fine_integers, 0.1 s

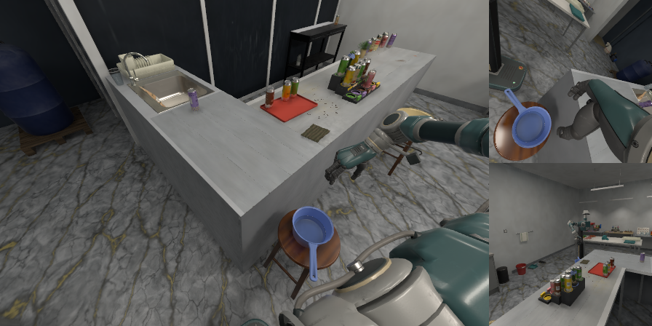R 330 -544 200, 0 -1 -100, 34 94 -1, 70, tips 15 4 124, 24 89 125, 6 89 125, -10 40 66, -21 39 59. Base. Head -28 46. Camera 122 -46 715, 61 -32 -72, -47 -88 0
33043,-54363,20044,5407,30942,-150,7001,1523,439,12439,2368,8934,12539,598,8946,12503,-1006,4031,6607,-2104,3896,5911,0,0,0,-4883,8030

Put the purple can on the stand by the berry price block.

33076,-54365,20041,5409,30948,-155,7021,1527,431,12439,2362,8965,12532,595,8962,12503,-1012,4002,6547,-2145,3908,5896,4527,1080,20,-4906,8034
